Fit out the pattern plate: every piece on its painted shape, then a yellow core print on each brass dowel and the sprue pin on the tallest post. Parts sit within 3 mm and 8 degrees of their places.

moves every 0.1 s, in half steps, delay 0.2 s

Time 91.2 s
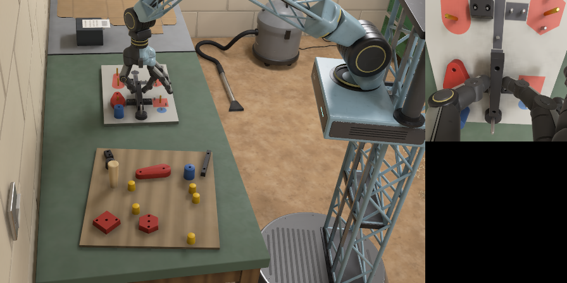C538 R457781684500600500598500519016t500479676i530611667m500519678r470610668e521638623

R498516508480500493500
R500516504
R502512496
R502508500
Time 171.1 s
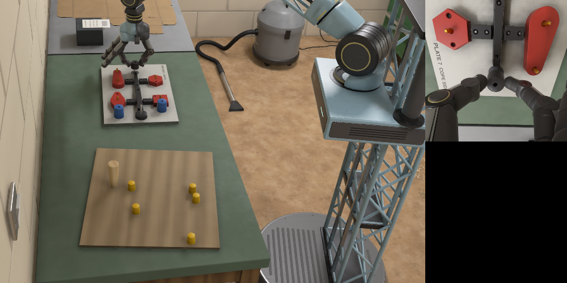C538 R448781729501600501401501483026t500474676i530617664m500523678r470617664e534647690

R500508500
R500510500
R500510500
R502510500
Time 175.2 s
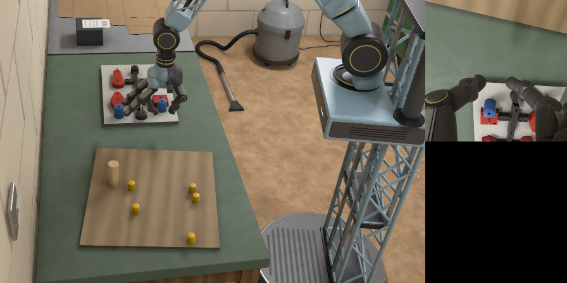C538 R483771634500600501402500480032t500471675i530624657m500527678r470625657e547605638

R548508372
R548510372498498500500
R546512374
R548514376
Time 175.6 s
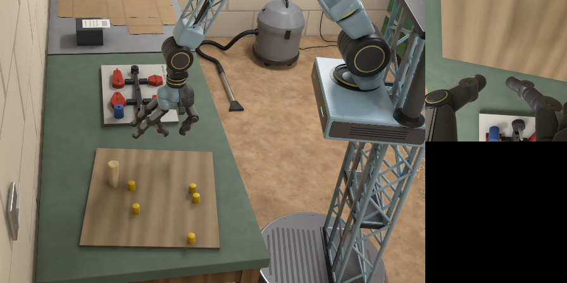C538 R493772607501600501402501479032t500471675i530624657m500527678r470625657e549603622

R546516376500498500500
R542520386
R537522402
R526520427
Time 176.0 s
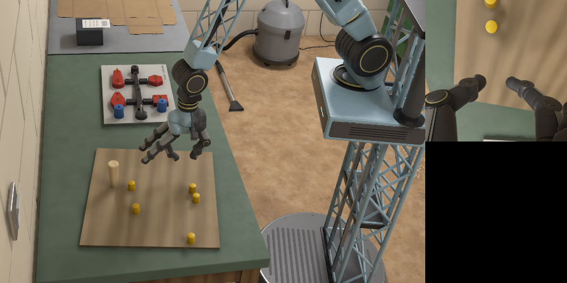C538 R503775580500600500402500478032t500471675i530624657m500527678r470625657e552604604

R516518455
R509514480
R504506494
hold
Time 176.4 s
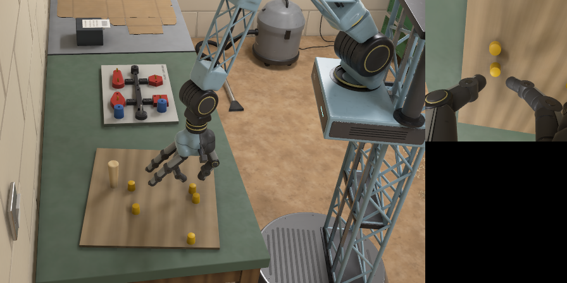C538 R509779564500600501402500478032t500471675i530624657m500527678r470625657e553607592

hold
hold
hold
R500504500
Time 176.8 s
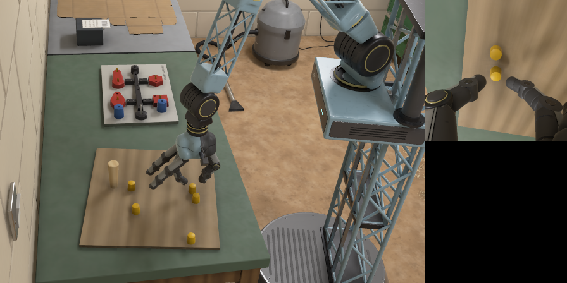C538 R509780563500600500403500478032t500471675i530624657m500527678r470625657e552608591

R500510500
R500518500
R500520500
R500522502
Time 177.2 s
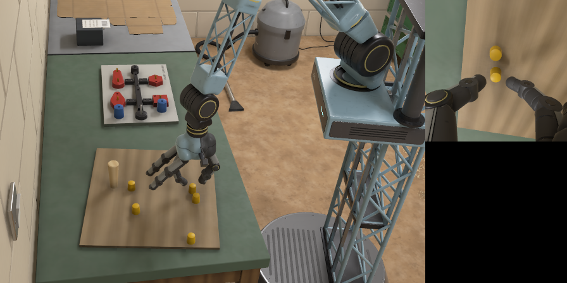C538 R509782563500600500403500478032t500471675i530624657m500527678r470625657e552608591

R500520502t500501500m500498500
R500516500t500499500m500499500
R500510500t500502500i500497503m500495499r500496503
Rt500501500i500501500m500499500r500500501
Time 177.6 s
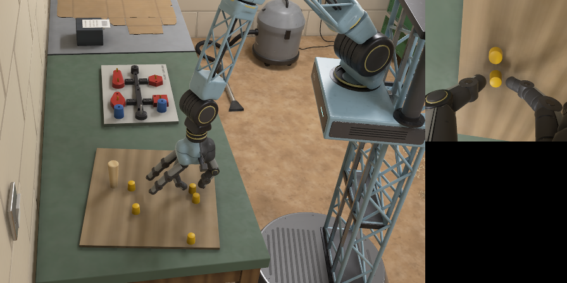C538 R509786563500600500403500478031t500471675i530624657m500526678r470625657e549611590

Rt500500501
Rt500502500i500498501m500496499r500499501
R500500500t500501500i500500499m500499500r500501499
Rt500504500i500502498m500496500r500501499
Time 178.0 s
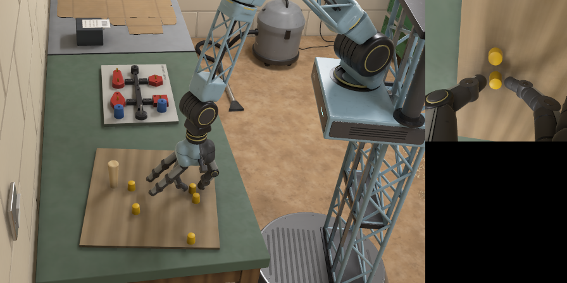C538 R509787563500600500403500478029t500472676i530624658m500524678r470624657e548612589

Rt500507500m500497501
Rt500505500m500496500
Rt500505500m500495500
Rt500501500m500499500
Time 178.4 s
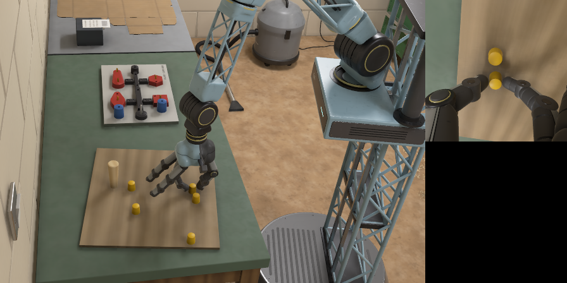C538 R509787563500600500403500478020t500477676i530621660m500520678r470624657e548612589

Rt500502499i500501499m500496498r500496503
Ri500499501r500494505
Rt500504499i500498502m500494498r500494505
Ri500498502m500495499r500495504
Rr500495504
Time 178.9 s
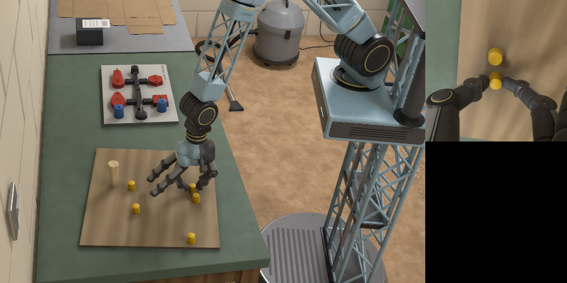C538 R509787563500600500403500478018t500478676i530620661m500519678r470621659e548612589

Ri500498501r500494504
R500498502
R498490510i500500499r500496503
R493482524500498500500
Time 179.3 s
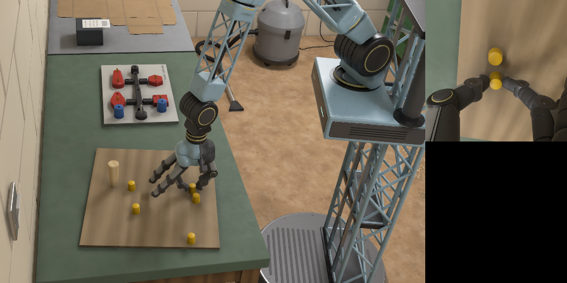C538 R509787563500600500403500478017t500478676i530616664m500519678r470615664e548612589

R485472555
R478468583500498500500
R469468608498498500500
R466470618500496500500
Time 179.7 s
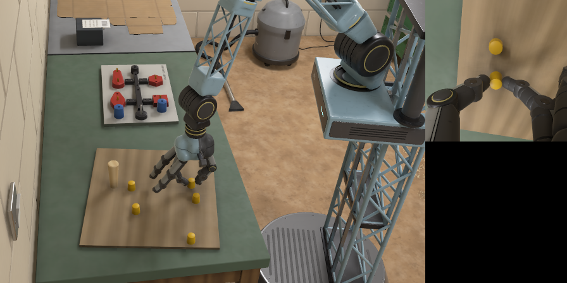C538 R507784568500600500403500477017t500478676i530611668m500519678r470611667e549610594

R464474624500496500500
R466476626500496500500
R464478628
R464480626502496498500
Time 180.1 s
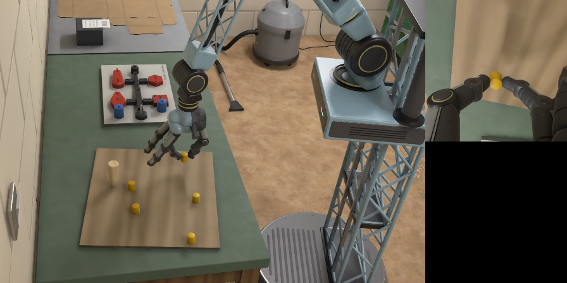C538 R501777592500600500403500474017t500478676i530611668m500519678r470611667e549605612

R464484626
R464484626502496500500
R464486628
R464488626500496500500
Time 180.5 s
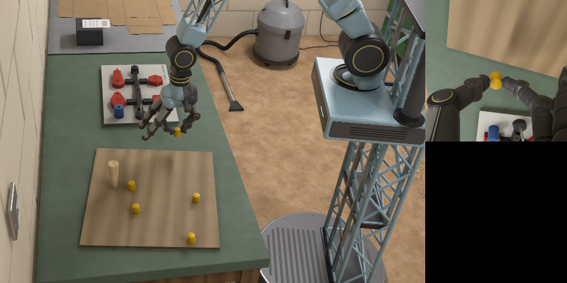C538 R493773619501600500404501472017t500478676i530611668m500519678r470611667e548603631

R462490626500496500500e502514586
R464494628
R466496628502498502500
R466502622502496502500
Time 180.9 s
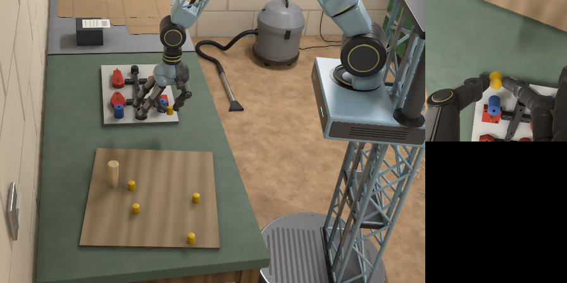C538 R486771645501600500405501469017t500478676i530611668m500519678r470611667e549605648

R469510608
R472516591500498500500
R483520559
R491518530
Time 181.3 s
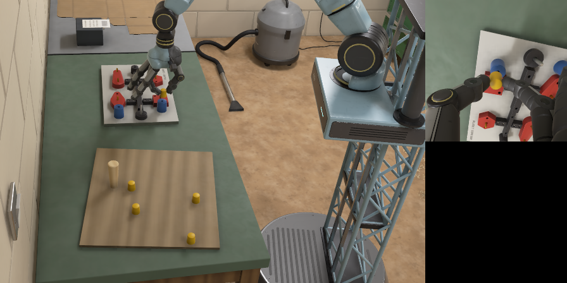C538 R479771671500600500406500467017t500478676i530611668m500519678r470611667e548610663

R496512510
hold
hold
R502500498
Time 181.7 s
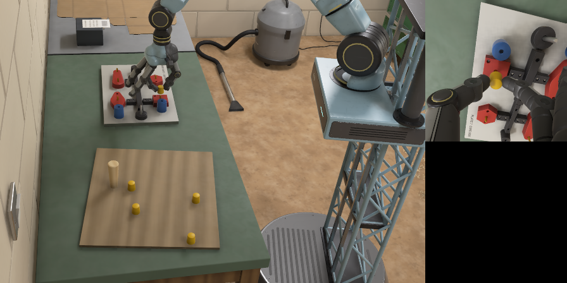C538 R476774679501600500406501466017t500478676i530611668m500519678r470611667e546614669

hold
hold
R500506500502498502500t500507498m500488496
R502512498504498504500t500513495i500505496m500479491r500498502
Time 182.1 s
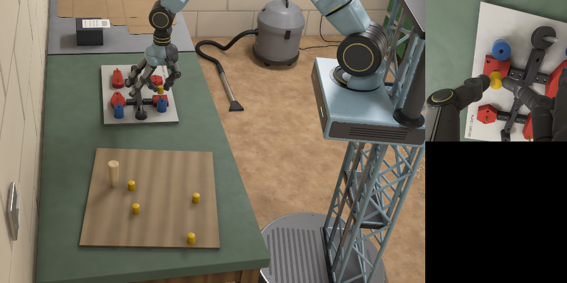C538 R476775679500600500406500467017t500478676i530611668m500519678r470611667e546614668

R502514498t500519492i500502498m500471486r500493504
R500510498502500502500i500501500r500492505
R500508502i500499500m500472487r500493504
R500508500r500492504
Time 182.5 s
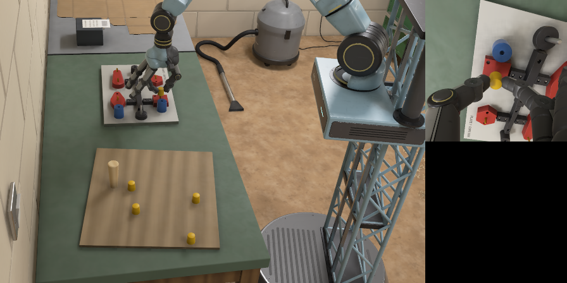C538 R476777679499600502406499466015t500479676i530610669m500517678r470609669e545614667

R500510500i500496502
R500512500i500492505r500494503
R500514500
R500516500i500494503r500497501
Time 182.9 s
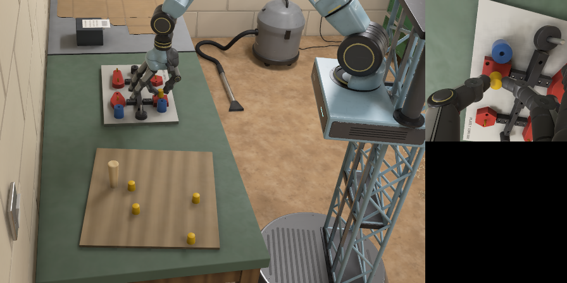C538 R476778679498600503406499466015t500480675i530608670m500517678r470599674e544616667

R500518500
R500518500
R500518500i500497501
R500516500i500496502
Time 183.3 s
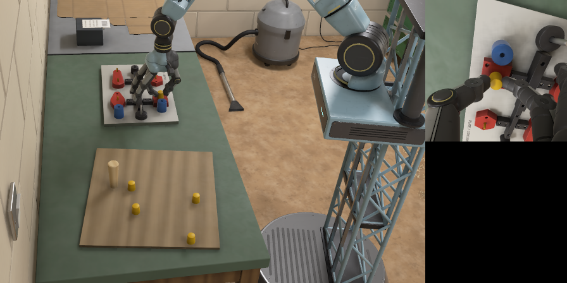C538 R476781679498600503406499466014t500480675i530600674m500518678r470595676e543617667

hold
hold
R500506500
R502502500
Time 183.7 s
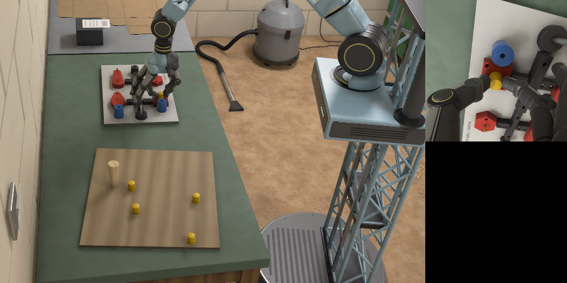C538 R476782679498600503406499466014t500480675i530596676m500517677r470595676e543618667

R500500500
R500498500
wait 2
Rt500509497m500485495
Rt500500499m500499500
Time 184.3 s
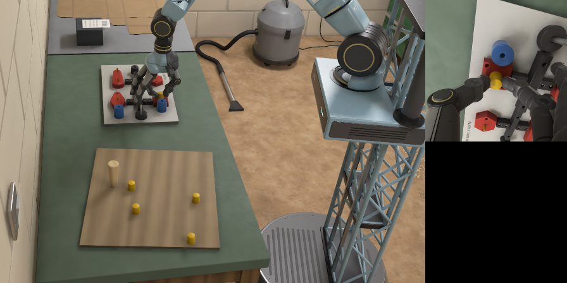C538 R476781679498600503406499466015t500479675i530596676m500518678r470595676e543617667

Rt500499500m500501500
hold
Rt500500499
Rt500499500m500501500
Rt500497500m500503500
Rt500497500m500503499
hold
Ri500514492m500502500r500514493
R500494498i500517490r500517491
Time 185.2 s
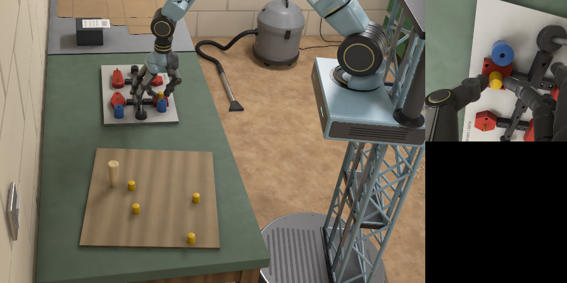C538 R476781679498600503406499466024t500475675i530596676m500522677r470595676e543617667

R500480496i500516490r500520488
R499462480i500515489r500517488
R498444454i500512491r500513490
R496440422t500497500i500509493m500503500
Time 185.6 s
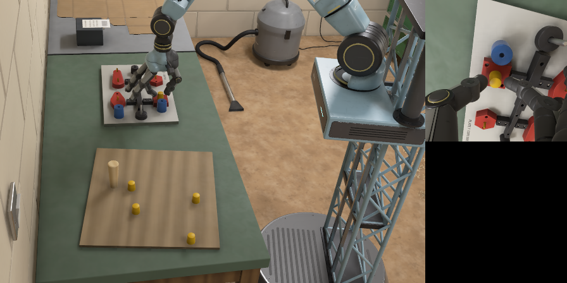C538 R476779679498600503406499466026t500474675i530612666m500523678r470614666e544616667

R495446394i500506496r500504497
R494462376498498498500
R494474370
R494482368
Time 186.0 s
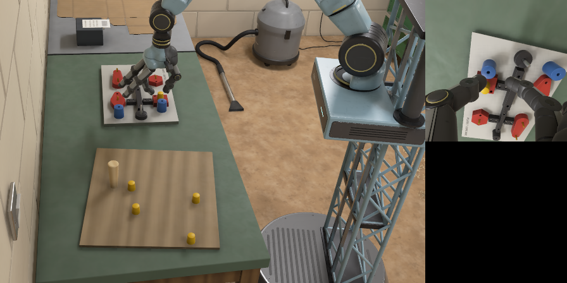C538 R475767661498600503406499466030t500472675i530624658m500526678r470624657e548608657

R493488366
R493494366498498500500
R492498368
R492502368498498498500
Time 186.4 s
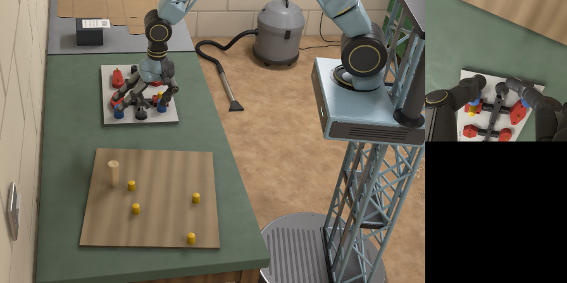C538 R474764633499600502406500465031t500471675i530625657m500526678r470625657e548605642

R493506366
R493510366e483518437
R494512368498498500500
R494512370
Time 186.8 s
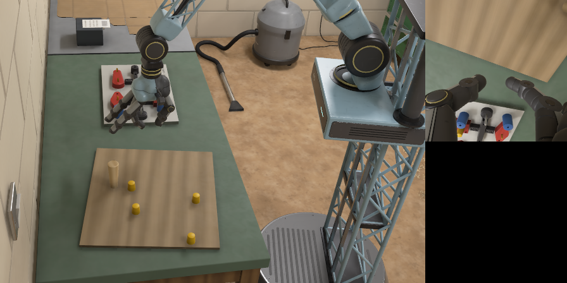C538 R472765605500600501407500464031t500471675i530625657m500526678r470625657e545607628

R494516370498498500500
R494518368
R494522368500498500500
R494526370
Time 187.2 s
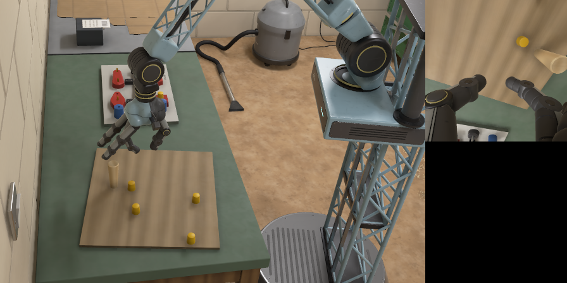C538 R471767578500600501407500463031t500471675i530625657m500526678r470625657e541612613

R494530372498498500500
R494532386
R495534406498498500500
R497532432
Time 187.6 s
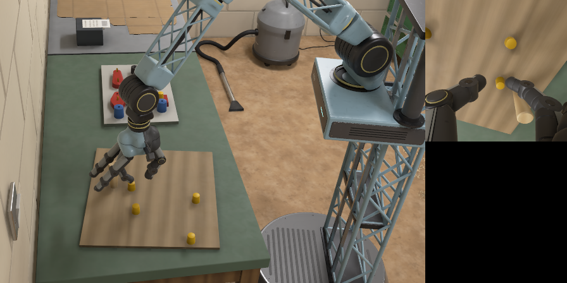C538 R469773551501600501408501462031t500471675i530625657m500526678r470625657e538621597

R498528462
R499518484
hold
hold
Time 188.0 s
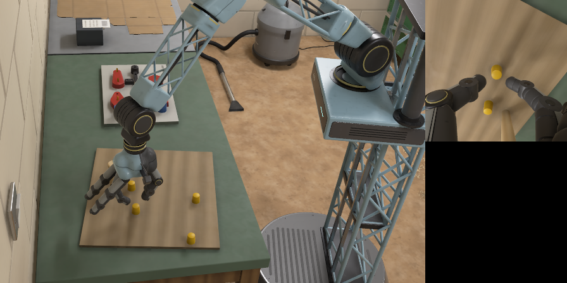C538 R469780538501600500408501461031t500471675i530625657m500526678r470625657e535629588

R500500500
hold
R500504500
R500508500
R500514500
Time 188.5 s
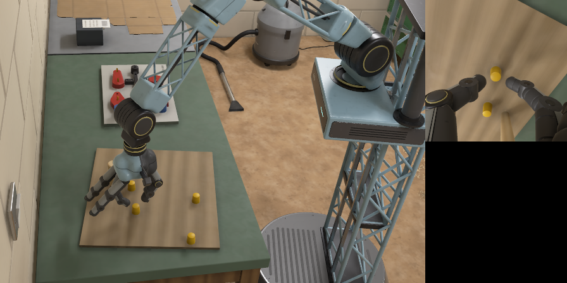C538 R469780538501600500408501461031t500471675i530625657m500526678r470625657e535630587

R500518500
R500520502
R500520502
R500518500t500502500m500497500
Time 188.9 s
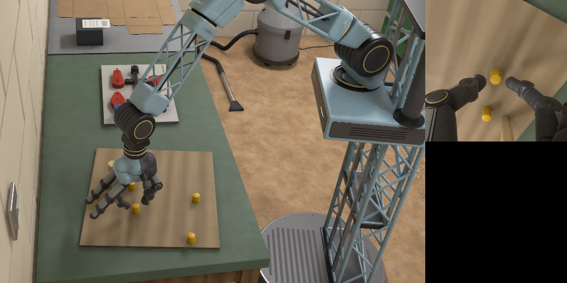C538 R469783538501600500408501461031t500471675i530625657m500526678r470625657e534632587

R502514500t500501500i500499501m500498500
R502508500t500502500i500495505m500496499r500497503
Ri500500499m500499500r500500499
Ri500501499m500498500r500500499
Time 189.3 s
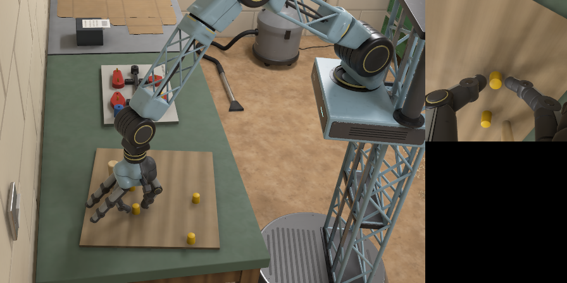C538 R469787538501600500408501461029t500472675i530624658m500524678r470624657e532634586

Rt500502500i500497502m500497500r500499501
Ri500502499m500499501r500504496
Rt500505501m500497501
Rt500504501m500496501
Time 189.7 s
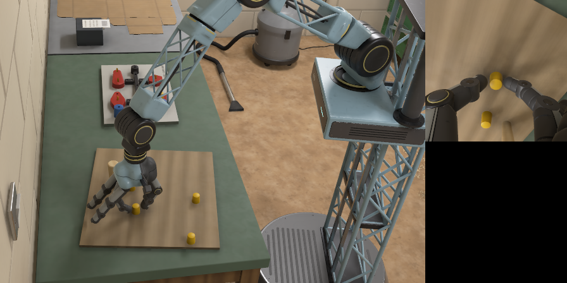C538 R469787538501600500408501461024t500474675i530622659m500521677r470620661e532634586

Rt500504500m500495500
Rt500505500m500495500
Rt500503499i500500499m500495498r500504497
Ri500497502r500501499
Ri500496503m500495497r500499501
